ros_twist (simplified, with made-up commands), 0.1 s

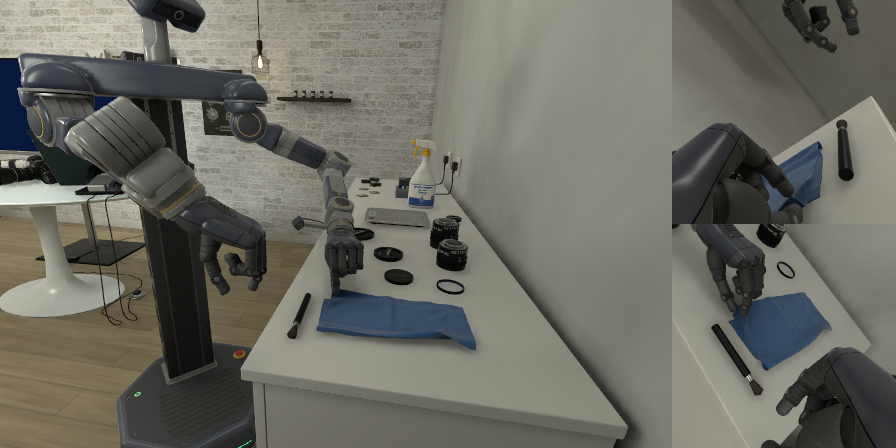R 619 -26 110, 0 0 -100, 31 95 0, 13, tips 15 27 124, 15 67 126, 7 44 74, -10 40 66, -22 39 60. L 576 183 18, 51 -34 -79, -66 43 -61, 0, tips 16 -37 123, 16 -60 126, 6 -44 74, -10 -40 66, -22 -39 60. Camera 1041 -164 346, -77 56 -31, 58 81 3

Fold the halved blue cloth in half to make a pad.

right_twist: {linear: {x: 0.000, y: 0.000, z: 0.000}, angular: {x: 0.00, y: 0.00, z: 0.00}}
right_gripper: {position: 0.013}
right_thumb: {thumb_x: 0.000, thumb_y: 0.000, thumb_z: 0.000}
right_index: {index_x: 0.000, index_y: 0.000, index_z: 0.000}
right_middle: {middle_x: 0.000, middle_y: 0.000, middle_z: 0.000}
right_ring: {ring_x: 0.000, ring_y: 0.000, ring_z: 0.000}
right_little: {little_x: 0.000, little_y: 0.000, little_z: 0.000}
left_twist: {linear: {x: 0.000, y: 0.000, z: 0.000}, angular: {x: 0.00, y: 0.00, z: 0.00}}
left_gripper: {position: 0.005}
left_thumb: {thumb_x: 0.001, thumb_y: -0.021, thumb_z: 0.001}
left_index: {index_x: -0.002, index_y: 0.022, index_z: 0.003}
left_middle: {middle_x: 0.000, middle_y: 0.000, middle_z: 0.000}
left_ring: {ring_x: 0.000, ring_y: 0.000, ring_z: 0.000}
left_little: {little_x: 0.000, little_y: 0.000, little_z: 0.000}
